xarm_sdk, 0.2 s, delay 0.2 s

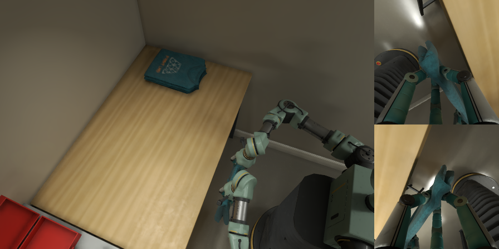R 505 -90 81, 17 0 -99, -99 0 -17, 6, tips 0 -14 147, 7 5 148, -9 6 148. L 507 81 81, 18 0 -98, 98 0 18, 4, tips 0 12 148, 5 -8 146, -6 -7 146. Base. Camera 506 492 1297, 23 -49 -84, -92 -39 -3
right.set_servo_cartesian([505.1, -89.5, 80.8, -170.1, 0.2, -90.2])
right.set_gripper_position(38)
right.move_thumb(0.0, -14.3, 147.4)
right.move_index(6.5, 5.3, 147.5)
right.move_middle(-8.7, 6.2, 148.0)
left.set_servo_cartesian([507.2, 80.5, 81.2, 169.7, 0.0, 90.0])
left.set_gripper_position(26)
left.move_thumb(0.0, 12.0, 147.9)
left.move_index(4.5, -7.8, 146.3)
left.move_middle(-6.3, -7.2, 145.6)
base.move(0.0, 0.0, 0.0)

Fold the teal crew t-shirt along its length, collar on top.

right.set_servo_cartesian([508.4, -89.7, 78.9, -170.3, 0.1, -90.3])
right.set_gripper_position(0)
right.move_thumb(0.0, 0.8, 140.0)
right.move_index(-12.1, -6.7, 134.8)
right.move_middle(10.5, -5.8, 135.4)
left.set_servo_cartesian([510.5, 80.7, 79.4, 169.9, 0.0, 90.0])
left.set_gripper_position(0)
left.move_thumb(0.0, -5.3, 139.1)
left.move_index(-10.0, 5.8, 135.3)
left.move_middle(7.2, 4.2, 136.0)
base.move(60.0, 0.0, 0.0)
